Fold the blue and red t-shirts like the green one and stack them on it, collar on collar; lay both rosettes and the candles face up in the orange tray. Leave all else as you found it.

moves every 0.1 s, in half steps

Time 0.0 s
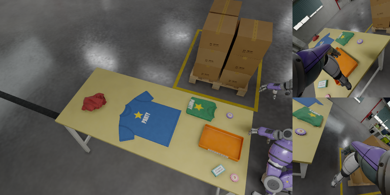C555 R729827482500600500428500569096t515488623i521606624m504606625r487607622e819800456 L673811381500600500572500431096t515512623i521394624m504394625r487393622e665808310

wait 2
B500499501
B500497503
B500495505
B500494507
B500493508
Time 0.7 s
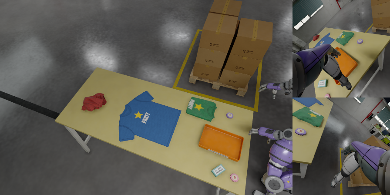C555 R729827483500600500427500568096t515488623i521606624m504606625r487607622e819800458 L674811381500600500573500432096t515512623i521394624m504394625r487393622e667808310

B500491509
B500489511
B500488513
B500487514
B499486515
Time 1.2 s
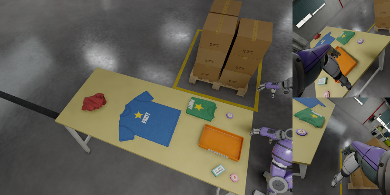C555 R727827485500600500424500565096t515488623i521606624m504606625r487607622e818800464 L676811381500600500576500435096t515512623i521394624m504394625r487393622e672808309

B499484517
B500482518
B500481520
B500480521
B500479523
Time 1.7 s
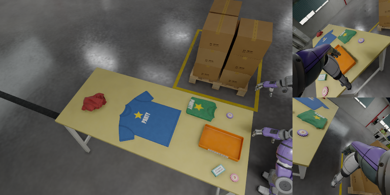C555 R723827488500600500420500560096t515488623i521606624m504606625r487607622e816800473 L680811380500600500580500440096t515512623i521394624m504394625r487393622e681808309

B500478524
B500476526
B500474527
B500473528
B500473529
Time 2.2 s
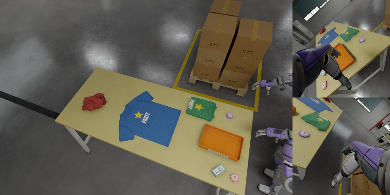C555 R718827492500600500414500552096t515488623i521606624m504606625r487607622e812800485 L686811381500600500585500448096t515512623i521394624m504394625r487393622e693808309

B500471531
B500470531
B500469533
B501468534
B501468534
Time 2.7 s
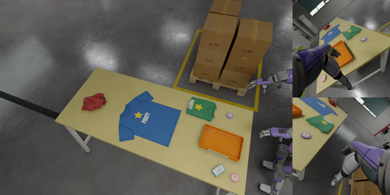C555 R712827495500600500409500541096t515488623i521606624m504606625r487607622e805800500 L692811381500600500591500459096t515512623i521394624m504394625r487393622e708808311

B500466535
B500465537
B500464538
B501464538
B501463539
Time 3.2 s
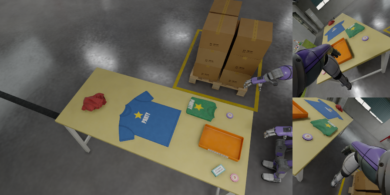C555 R704827499500600500404500529096t515488623i521606624m504606625r487607622e795800516 L700811383500600500596500471096t515512623i521394624m504394625r487393622e724808316

B501463540
B500462541
B500461542
B500460543
B501460543
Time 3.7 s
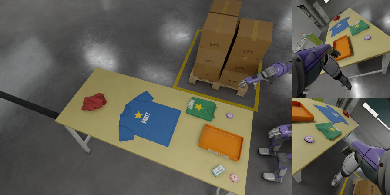C555 R694827501500600500401500514096t515488623i521606624m504606625r487607622e782800532 L707811386500600500599500486096t515512623i521394624m504394625r487393622e742808323

B501459543
B501458544
B500458544
B500458545
B501458545
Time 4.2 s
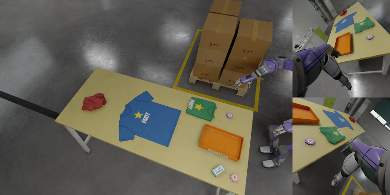C555 R684827502500600500400500498096t515488623i521606624m504606625r487607622e766800547 L715811391500600500600500502096t515512623i521394624m504394625r487393622e760808334

B501457545
B501457545
B501457545
B501457546
B501457546
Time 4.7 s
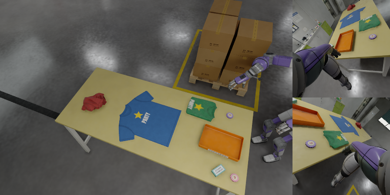C555 R673827502500600500402500482096t515488623i521606624m504606625r487607622e746800559 L722811397500600500598500518096t515512623i521394624m504394625r487393622e775808349

B501457546
B500457546
B500458545
B501457545
B501457545
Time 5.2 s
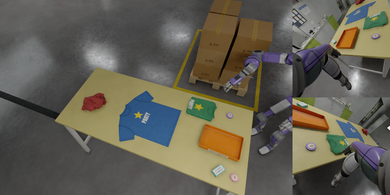C555 R662827499500600500406500465096t515488623i521606624m504606625r487607622e725800568 L728811404500600500594500534096t515512623i521394624m504394625r487393622e789808365

B501458545
B501459544
B501458544
B500459543
B500460543
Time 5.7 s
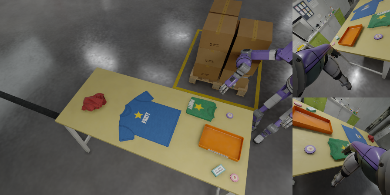C555 R652827495500600500413500451096t515488623i521606624m504606625r487607622e703800573 L733811412500600500587500549096t515512623i521394624m504394625r487393622e799808383

B501460543
B501461542
B501461541
B500462540
B500462540
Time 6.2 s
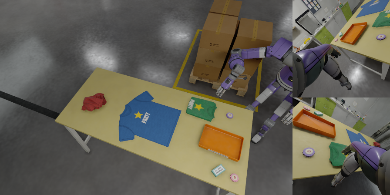C555 R643827490500600500421500438096t515488623i521606624m504606625r487607622e682800575 L736811420500600500579500562096t515512623i521394624m504394625r487393622e805808402

B500463539
B500464538
B500466537
B501467536
B501467534
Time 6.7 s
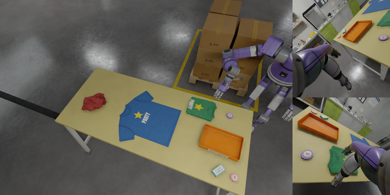C555 R637827484500600500431500428096t515488623i521606624m504606625r487607622e663800573 L738811428500600500569500572096t515512623i521394624m504394625r487393622e809808419

B500467534
B500469533
B500470532
B500471531
B500472530
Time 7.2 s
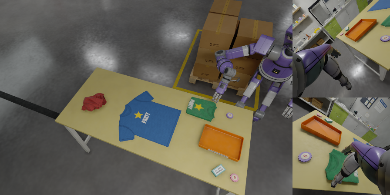C555 R631827478500600500440500420096t515488623i521606624m504606625r487607622e647800570 L738811434500600500560500580096t515512623i521394624m504394625r487393622e810808435

B500473529
B500474527
B500475526
B500477524
B500478524
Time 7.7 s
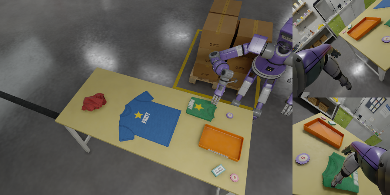C555 R627827473500600500448500415096t515488623i521606624m504606625r487607622e633800566 L738811440500600500552500585096t515512623i521394624m504394625r487393622e810808447

B500480522
B500481521
B500482519
B500483517
B500484516
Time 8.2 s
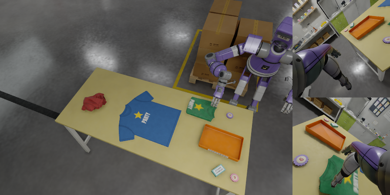C555 R625827469500600500455500411096t515488623i521606624m504606625r487607622e624800562 L738811444500600500546500589096t515512623i521394624m504394625r487393622e809808456

B500486515
B500488514
B500489512
B500491510
B499492508
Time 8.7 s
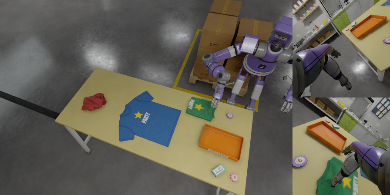C555 R623827466500600500459500409096t515488623i521606624m504606625r487607622e618800559 L738811447500600500541500591096t515512623i521394624m504394625r487393622e808808462

B499493506
B500495505
B500497504
hold
hold
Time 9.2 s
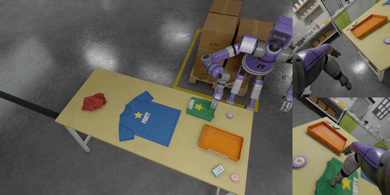C555 R623827465500600500460500408096t515488623i521606624m504606625r487607622e616800558 L737811448500600500540500592096t515512623i521394624m504394625r487393622e807808465

hold
hold
hold
hold
B500498500
B501496500
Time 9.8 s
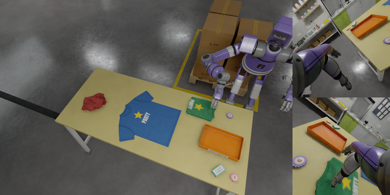C555 R623827465500600500460500408096t515488623i521606624m504606625r487607622e616800558 L737811448500600500540500592096t515512623i521394624m504394625r487393622e807808465

B502493500
B502491500
B502490500
B502489500
B503487501
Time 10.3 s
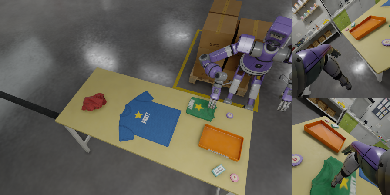C555 R618827466500600500460500408096t515488623i521606624m504606625r487607622e612800559 L732811449500600500540500592096t515512623i521394624m504394625r487393622e802808466

B503485501
B504482500
B504481500
B504480500
B505478501
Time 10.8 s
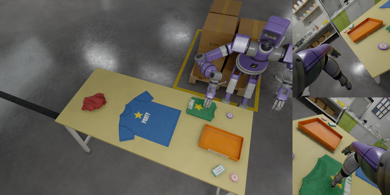C555 R608827468500600500460500408096t515488623i521606624m504606625r487607622e602800561 L723811451500600500540500592096t515512623i521394624m504394625r487393622e793808468

B505476501
B506474501
B506473500
B506472500
B506470500
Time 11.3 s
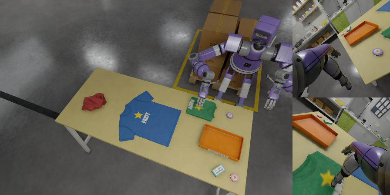C555 R594827470500600500461500408096t515488623i521606624m504606625r487607622e589800563 L709811453500600500539500592096t515512623i521394624m504394625r487393622e780808470

B506469501
B507467501
B508466501
B508465501
B508465501
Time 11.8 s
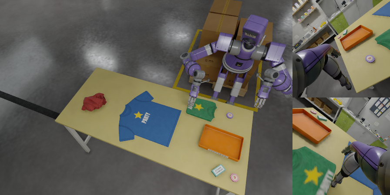C555 R577827473500600500461500408096t515488623i521606624m504606625r487607622e571800566 L691811457500600500539500592096t515512623i521394624m504394625r487393622e763808474

B508463500
B508462500
B508461501
B508460501
B508461501
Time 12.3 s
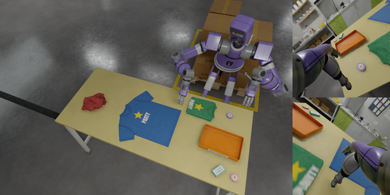C555 R557827477500600500461500408096t515488623i521606624m504606625r487607622e551800570 L671811461500600500539500592096t515512623i521394624m504394625r487393622e743808478

B509459501
B509459501
B509458501
B509458501
B509457501
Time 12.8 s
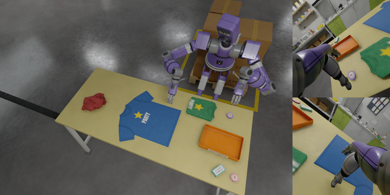C555 R535827481500600500462500408096t515488623i521606624m504606625r487607622e529800574 L650811465500600500539500592096t515512623i521394624m504394625r487393622e721808482

B509458500
B509458500
B509457501
B509457501
B509457501
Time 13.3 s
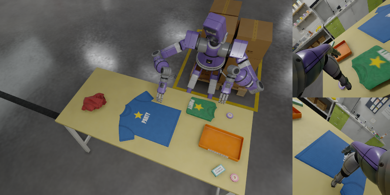C555 R513827485500600500462500408096t515488623i521606624m504606625r487607622e507800578 L628811469500600500538500592096t515512623i521394624m504394625r487393622e699808487

B509458501
B509458501
B509459501
B509459501
B509460501
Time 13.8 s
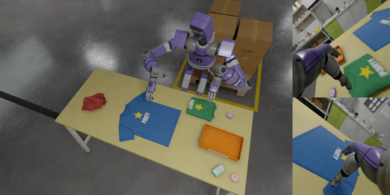C555 R491827488500600500462500407096t515488623i521606624m504606625r487607622e485800581 L606811473500600500538500592096t515512623i521394624m504394625r487393622e678808491

B509461501
B508462500
B508462500
B508464501
B508465501
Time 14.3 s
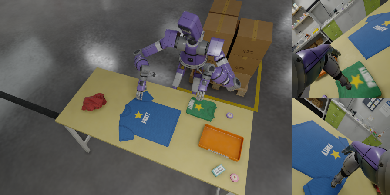C555 R472827492500600500462500407096t515488623i521606624m504606625r487607622e465800584 L586811477500600500538500593096t515512623i521394624m504394625r487393622e658808495

B507466501
B507467501
B507468501
B507468500
B506469500
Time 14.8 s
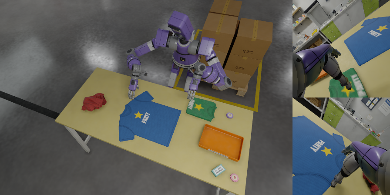C555 R455827494500600500462500407096t515488623i521606624m504606625r487607622e447800587 L569811480500600500538500593096t515512623i521394624m504394625r487393622e640808498

B506471500
B506474501
B505475501
B505476501
B505478500
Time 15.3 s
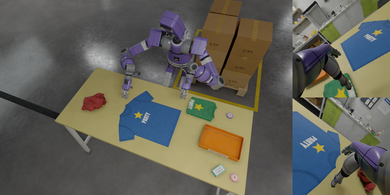C555 R441827497500600500463500407096t515488623i521606624m504606625r487607622e434800589 L556811482500600500537500593096t515512623i521394624m504394625r487393622e627808501

B505480500
B504482500
B503483500
B503485500
B503487501
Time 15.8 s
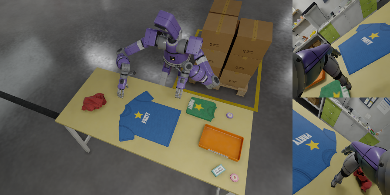C555 R432827498500600500463500407096t515488623i521606624m504606625r487607622e424800591 L547811484500600500537500593096t515512623i521394624m504394625r487393622e617808502

B503488501
B502490500
B501492500
B501495500
B501497500
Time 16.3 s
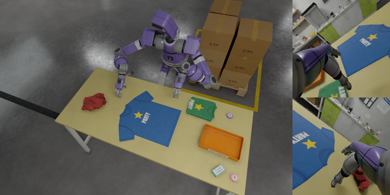C555 R428827499500600500463500407096t515488623i521606624m504606625r487607622e419800592 L543811485500600500537500593096t515512623i521394624m504394625r487393622e612808503

hold
hold
hold
R499500490t500501500i500499500m500499500r500499500 L497504482t500499500i500501500m500501500r500501500e510488497
R497502476t500502501i500498501m500497500r500497500 L492508459t500498501i500502501m500503500r500503500e518474493
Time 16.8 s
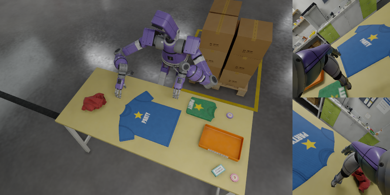C555 R428827497500600500463500407096t515489623i521605625m504606625r487606622e419800591 L542812482500600500537500593096t515511623i521395624m504394625r487394622e613807503

R496504458t500507502i500496501m500496500 L486514435t500493502i500504501m500504500e521464491
R495504448t500504501m500498500r500498500 L483518419t500496501m500502500r500502500e509474490
R493508446t500504501i500497501r500497500 L481522413t500496501i500503501r500503500
R493512446t500508501i500496501m500499500r500495500 L481526411t500492501i500504501m500501500r500505500
R493512446t500502500i500497500m500495500 L481526411t500498500i500503500m500505500
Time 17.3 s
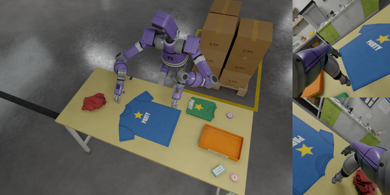C555 R426829484500600500463500407088t515498625i521599626m504602625r488600622e423803579 L538817461501600501537499593088t515502625i521401626m504398625r488400622e613803500

R495514446t500506501i500496501m500497500r500496500 L481530413t500494501i500504501m500503500r500505500
R497518446t500498499i500501499r500498500 L481534413t500502499i500499499r500502500
R497520448t500501499i500498499m500495500r500495500 L481538417t500499499i500502499m500505500r500505500
R499522450t500501499 L481540421t500499499
R499522450t500503500i500496500m500495500r500495500 L480540423t500497500i500504500m500505500r500505500
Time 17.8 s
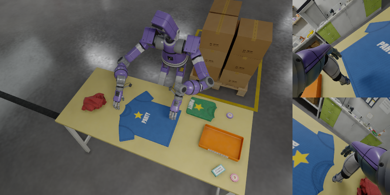C555 R426834470500600500463500407080t515500624i521595625m504595625r488594622e428805566 L533826439500600501537499593080t515500624i521405625m504405625r488406622e604804497

R501524454t500504500i500495500m500495500r500496500 L482540429t500496500i500505500m500505500r500504500
R500524458t500504500i500497500m500499500r500496500 L484542435t500495500i500503500m500501500r500504500
R502526458t500515500i500492501m500496500r500497500 L484546439t500484500i500508501m500504500r500503500
R502528462t500503500i500496500m500495500r500496500 L485548443t500497500i500504500m500505500r500504500
R504534464t500503500i500496500r500496500 L487550447t500498500i500504500r500504500
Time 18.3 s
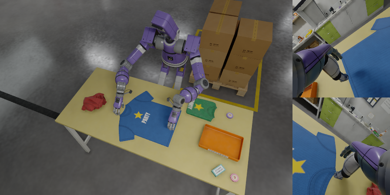C555 R426841459500600500463500407063t515509625i521587626m504589625r488588622e435805557 L529838422500600501537499593063t515490625i521413626m504411625r488412622e593805495

R504538468t500501500i500498500m500495500r500495500 L487552451t500499500i500502500m500505500r500505500
R506542470i500496500m500495500r500495500 L486556457i500504500m500505500r500505500
R506542472t500503500m500495500r500495500 L486558461m500505500r500505500
R505536478t500503500i500497500m500495500r500497500 L490548471t500498500i500503500m500505500r500503500
R503524484t500504500i500498500m500498500 L493534482t500496500m500501500
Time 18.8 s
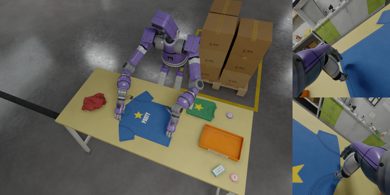C555 R427852452500600500463500407054t515513625i521582626m504581625r488581622e441806550 L526851413500600501537499593054t515488625i521417626m504419625r488419622e583805493

R502514492t500513498i500493499m500496499 L496520492t500487498i500507499m500503499
Rt500501500i500499500m500499500 Lt500499500i500501500m500501500
Rt500496500i501500500 L500502500t499504500i501500500
Ri500502500 Li500498500
Rt500497500 Lt500503500
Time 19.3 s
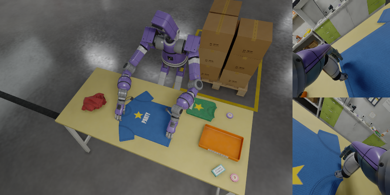C555 R427853451500600500463500407052t515514624i521580625m504580625r488581622e442806549 L526853412500600500537500593052t515486624i521420625m504420625r488419622e581806493

R500504500 L498504500
R500508498 L500508498
R502514498 L500514498
R502516496 L500518498
R500518496 L498520498
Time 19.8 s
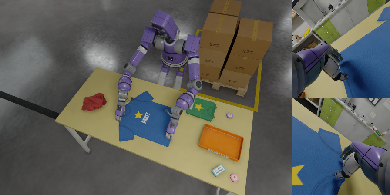C555 R428856451500600500463500407052t515513624i521580625m504580625r488581622e443807548 L526856411500600500537500593052t515487624i521419625m504420625r488419622e580806494

R500518496 L500518496
R500518496 L500518496
R502518496 L500518496
R502516498 L500516498
R500512498 L500510498
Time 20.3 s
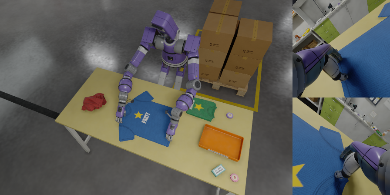C555 R428860450500600500463500407052t515513624i521580625m504580625r488581622e445807547 L526860410500600500537500593052t515487624i521419625m504420625r488419622e578807494

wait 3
R500502500 L500504500
R500504500t500502500i500498500m500498500r500498500 Lt500498500i500502500m500502500r500502500
Rt500507500i500497500r500494500 L500504500t500493500i500504500r500506500
R500504500t500513499i500493500m500497500 Lt501486498i500507499m500503499
Rt501517497i500491499m500495499r500495500 Lt501483497i500509499m500505499r500505500
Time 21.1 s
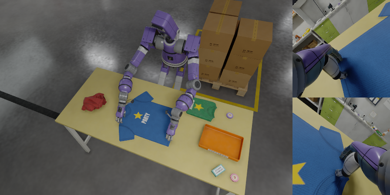C555 R428860450500600500463500407040t515521624i521576625m504577625r488576622e446807547 L526861410500600500537500593039t516478624i521425625m504422625r488424622e578807494

Rt501514497i500491499m500494499r500496500 Li500508499m500505499r500504500
Rt500507499r500495500 Lt500495499i500505500m500504500r500504500
Rt500501501i500497500m500497500r500495500 Lt499500501m500503501r500505500
Rt499497501i500500501m500499500r500498500 Lt499503502i500501501
Rt499494502i500501501m500500501r500501500 Lt500501501i500502500m500503500r500504500
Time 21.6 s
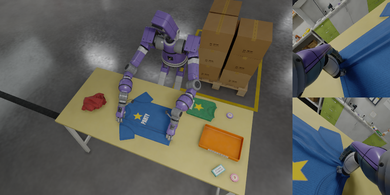C555 R428861450500600499463499407026t516529623i521569625m504571624r488570622e446808547 L526861410500600500537500593027t515471623i521430625m504428625r488431622e578807494

Rt499492502i500502501r500503500 Lr500503500
Rt500496501i500500501m500499501r499500500 Lt500498500i500503500m500503500r500503500
Rt500501500i500498500m499500500r500495500
Rt501508499i500495499m500498500r500494500 Lt500496499i500504499m500503500r500502500
Rt501514497i500492498m500496499r500495500 Lt501490497i500507498m500504499r500502500
